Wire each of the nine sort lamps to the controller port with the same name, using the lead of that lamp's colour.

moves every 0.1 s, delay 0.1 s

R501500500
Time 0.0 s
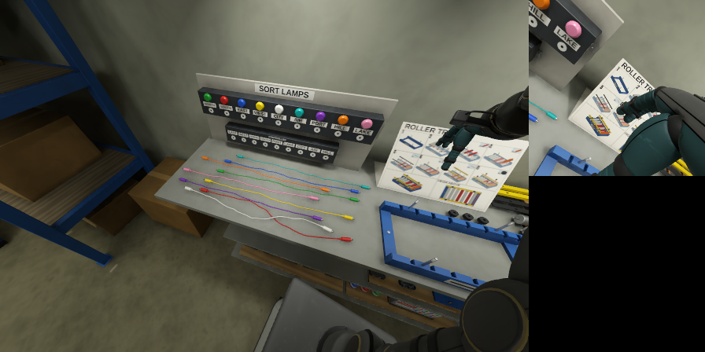C548 R611567336500600500550500587081t513490603i518589604m503590605e559545251 E530548

R501497500
R501491500e500491500
R501481500e500482500
R501472500e501474501
R501467500e501472501
R501467500e501472501
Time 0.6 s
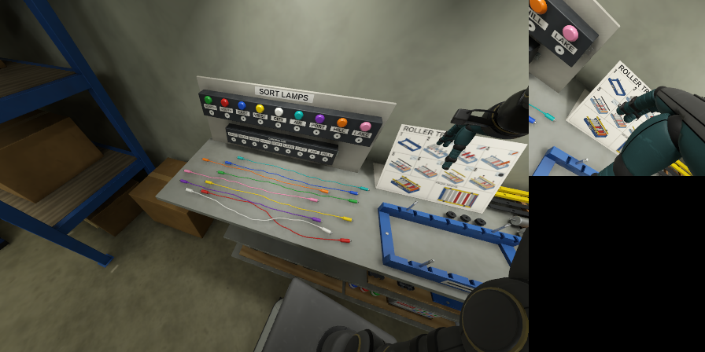C548 R611566336500600500550500587081t513490603i518589604m503590605e559545251 E530548

R500469500e500472501
R500473500e500472500
R501480500e498473498
R501489500
hold
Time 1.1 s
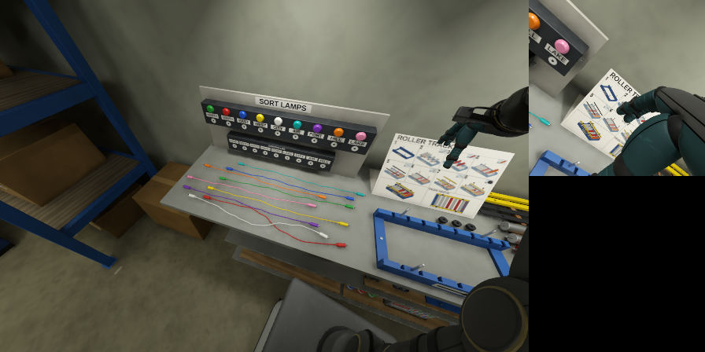C548 R611566336500600500550500587081t513490603i518589604m503590605e559544251 E530548

hold
hold
hold
B500503501
B500510502
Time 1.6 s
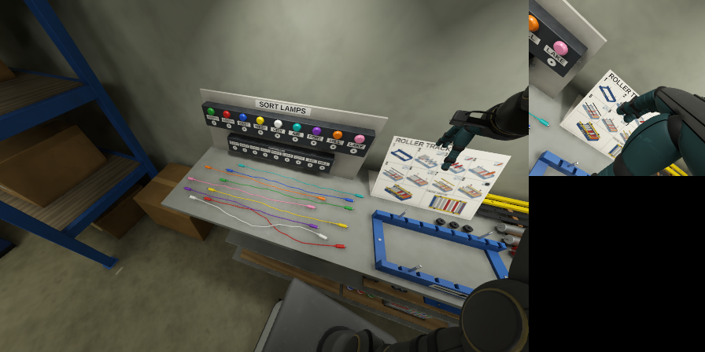C548 R611567336500600500550500587081t513490603i518589604m503590605e559545251 E530548

B501519504
B501527506
B501535508
B501542509
B501549511
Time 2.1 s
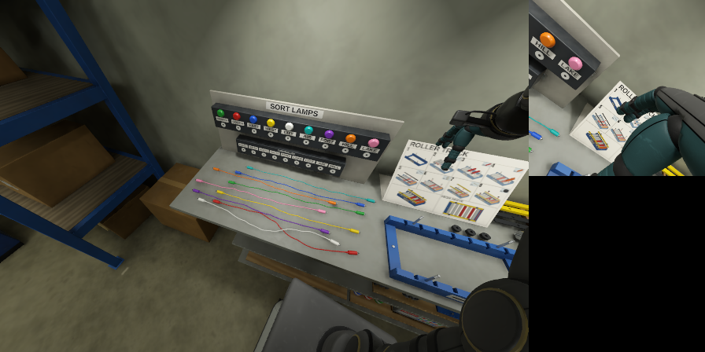C547 R611567336500600500550500587081t513490603i518589604m503590605e560545250 E530548

B501555512
B501561513
B501566514
B501569515
B501571516
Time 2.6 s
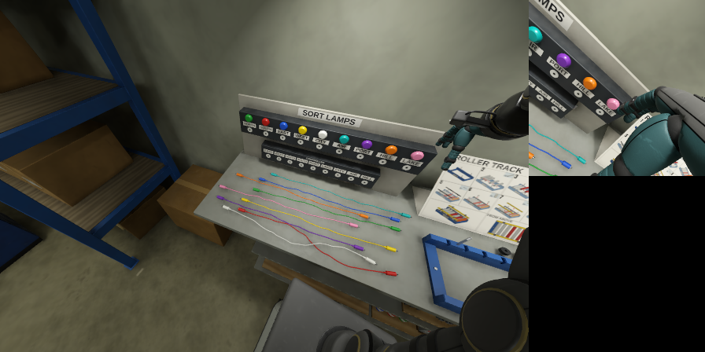C548 R611567336500600500550500587081t513490603i518589604m503590605e562545249 E530548

B501572516
B501573516
B501573516
B501571516
B501568515
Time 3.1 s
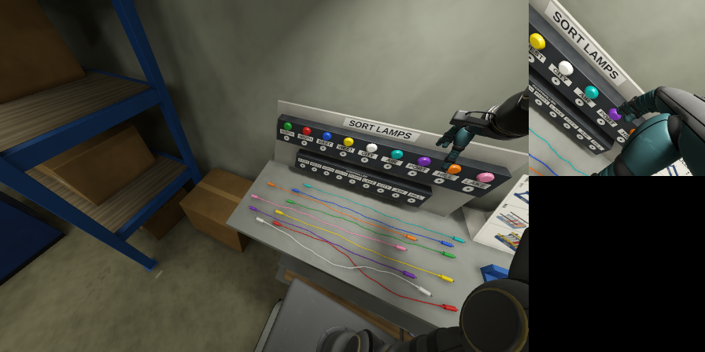C548 R611567336500600500550500587081t513490603i518589604m503590605e562545249 E530548

B501564514
B501560513
B501555512
B501548511
B501541509
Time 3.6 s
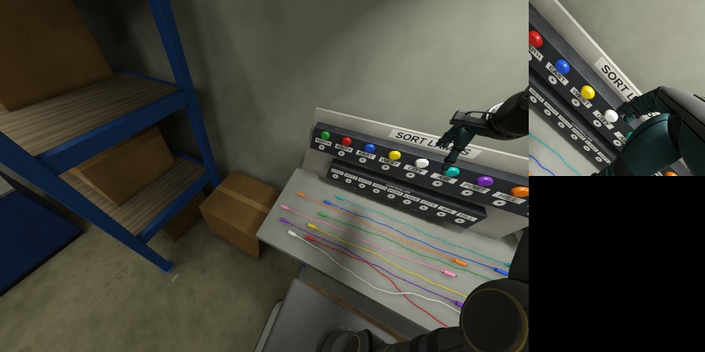C548 R611567336500600500550500587081t513490603i518589604m503590605e561545249 E530548

B500534507
B500526506
B500518504
B501509502
hold
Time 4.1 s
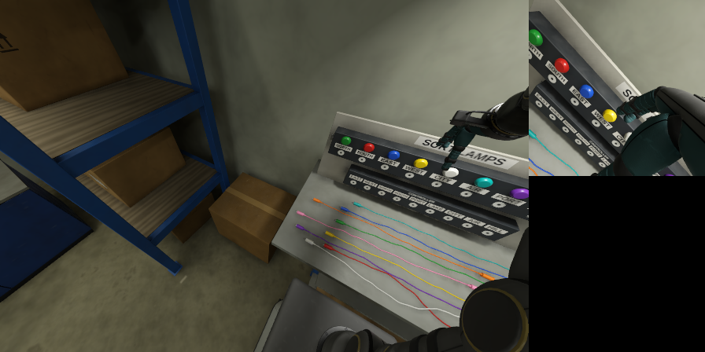C548 R611567336500600500550500587081t513490603i518589604m503590605e560545250 E530548

hold
hold
hold
hold
hold
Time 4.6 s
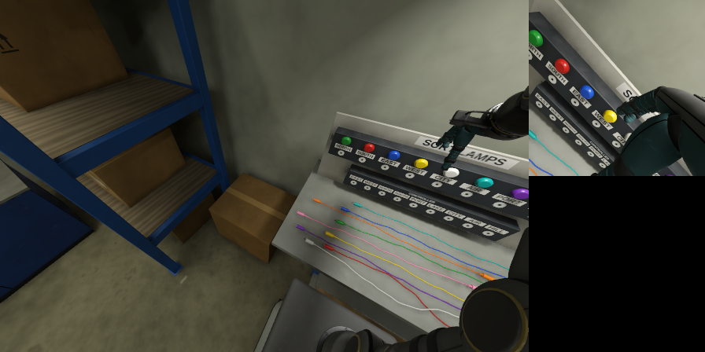C548 R611567336500600500550500587081t513490603i518589604m503590605e559545251 E530548

hold
E490498
E465493
E432486
E407481
E399479
E414482
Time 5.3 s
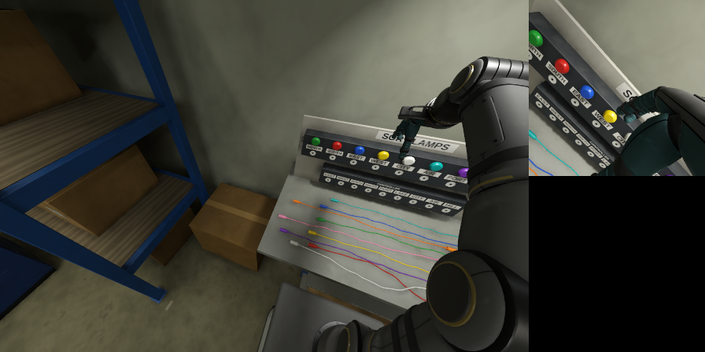C545 R586567357500600500530500595081t513490603i518589604m503590605e554545262 E518545

E445489
hold
hold
hold
hold
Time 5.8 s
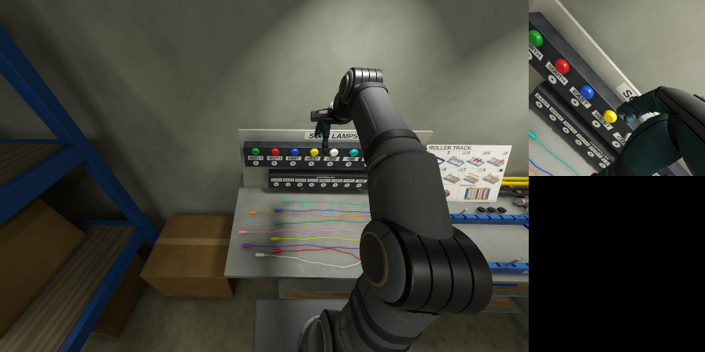C541 R546568375500600500500500600081t513490603i518589604m503590605e543546275 E500542

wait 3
Ri499500500m500493500
Ri497500500m500474495
Ri496500500m501455478
Ri496500500m502457461
Rm500475465
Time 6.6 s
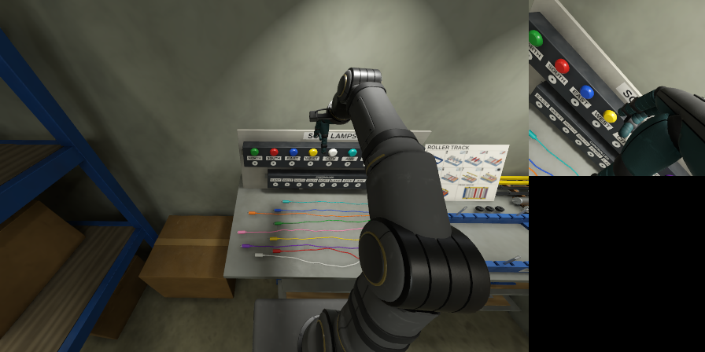C541 R546568375500600500500500600068t513490603i515589604m505552593e543546275 E500542

Rm500492482
Rm501498494
Rm501499496
R501502501500500501500t500503501i500497501
R501512504500500503500t500508501i500491501
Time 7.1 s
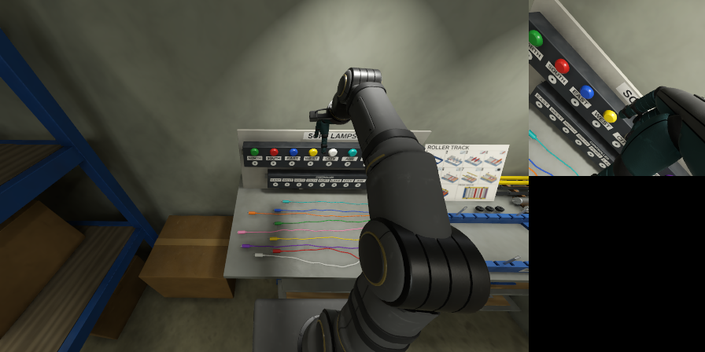C541 R546569375500600500500500600059t513490603i513587605m505536563e543546275 E500542

R501525508500500507500t500511501i500488501
R501543513500500512500t500512501i500490500
R501557518500500516500t500511500
R502567521500500518500t500511500i500494499
R502571523500500519500t500510500i500491500
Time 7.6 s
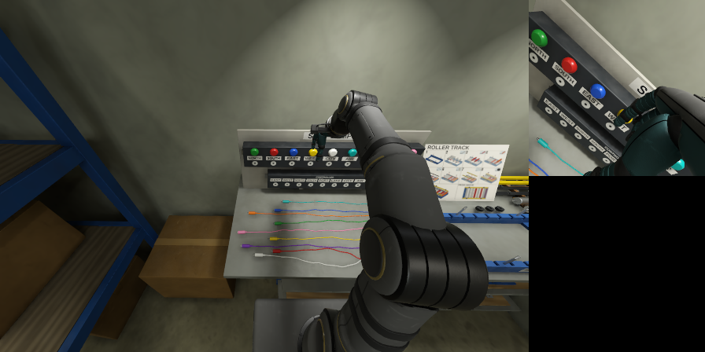C541 R545582380487599500500500600037t513505605i513573606m505536562e544547276 E500542

R502573522500500519500t500510500i500490500
R502573521500500519500t500509500i500490500
R502573520500501519500t500503500i500494500
R502573519500501520500t500503500
R502573519500501520500t500504499i500494499
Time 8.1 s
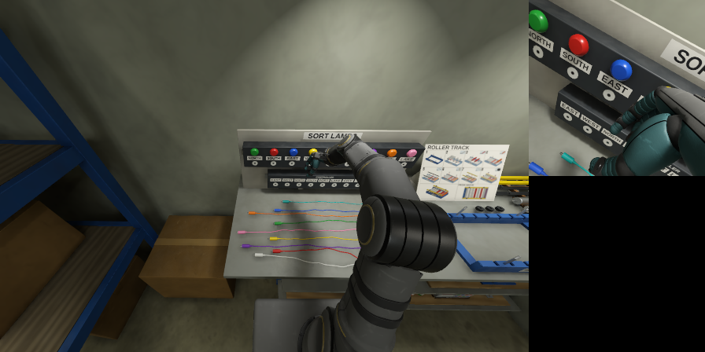C541 R545611388462592499499501600019t513517605i513560606m505536562e548550287 E500542

R501573518501500520500t500502500i500499500
R501573518501500520500
R501573517501500520500
R501573517500501520500
R501572517500501519500
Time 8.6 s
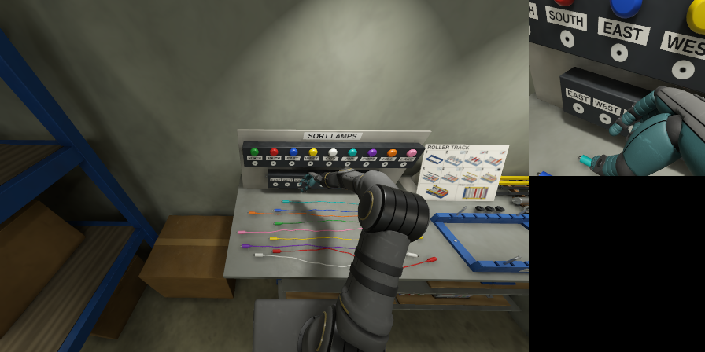C541 R544640395438578499499500600016t513519605i513559606m505536562e559562303 E500542

R500571517500501519500
R501566516501500517500
R500553513501500514500
R501538510501500510500
R500522505
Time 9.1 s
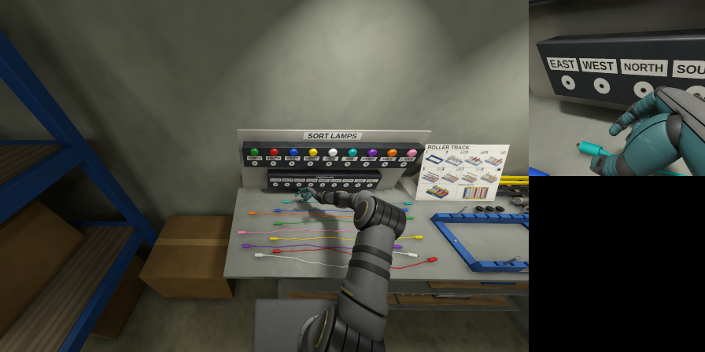C541 R544666402420561499499500600016t513519605i513559606m505536562e571590317 E500542

hold
hold
hold
hold
R492503504500501500500
R484508508500502500500
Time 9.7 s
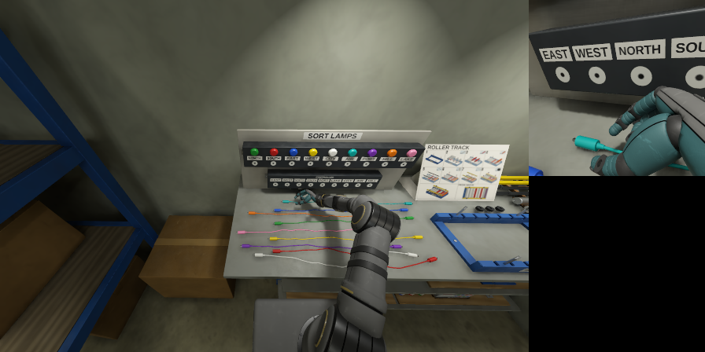C541 R544669402419559499499500600016t513519605i513559606m505536562e572593318 E500542

R476513512500503500500
R472516514499503500500
R474517513499503500500
R479516510
R487515506
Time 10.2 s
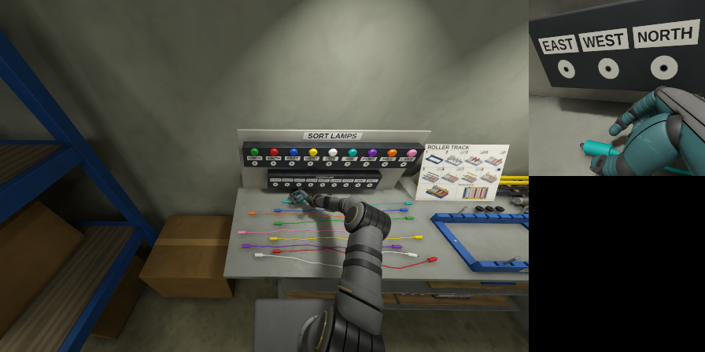C541 R535674407419559501502500600016t513519605i513559606m505536562e569597321 E500542

R493512503
hold
hold
hold
hold
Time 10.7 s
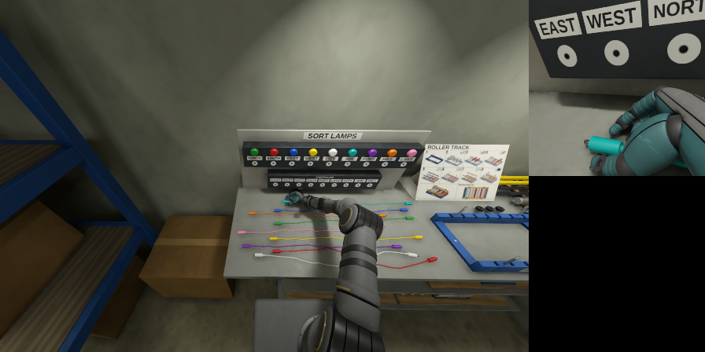C541 R532678408419559502503501600016t513519605i513559606m505536562e567601323 E500542

R500501500t499506500i499494500
hold
Rt499506499i500493499
R500502499t500506499i501492499
Rt500505500i501493500
Rt499504500
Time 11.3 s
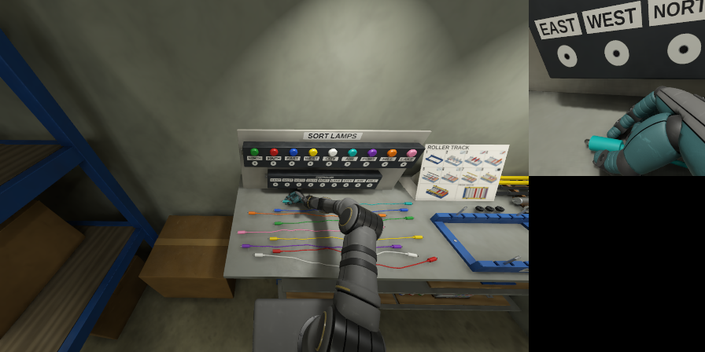C541 R532678408419559502503500600006t514525604i513551606m505536562e568601323 E500542

Rt499503499i500496499
R500501500500500500500t500509497i501490496m500500498
Rt501516494i503484493m500500497
R500501499t501517494i503484493
Rt500518494i502483493m500500497
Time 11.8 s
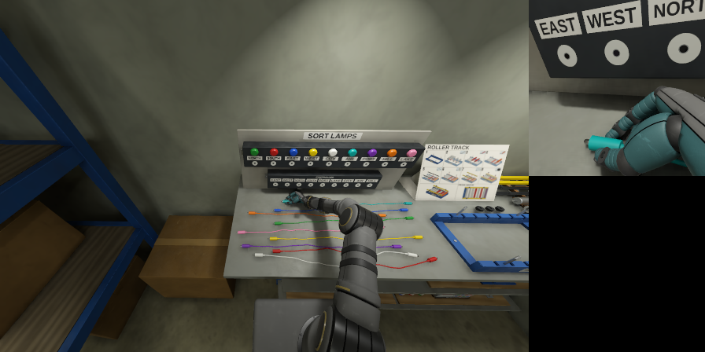C541 R532678408419559502503500600004t514527604i514549605m506536561e568601323 E500542

Rt500516495i501484494m500500497
Rt500517494i502482493
Rm500500497
hold
Rm500500497
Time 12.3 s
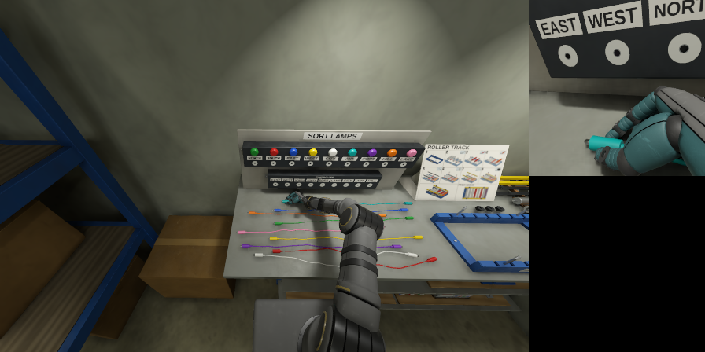C541 R532678408419559503503500600003t514527604i513549606m506537556e568601322 E500542

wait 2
Rm500501499
hold
R500495500
R501485500
R503471499500502500500t501515495i503485494
R507459497500505500500t501509497i502490496m500501499
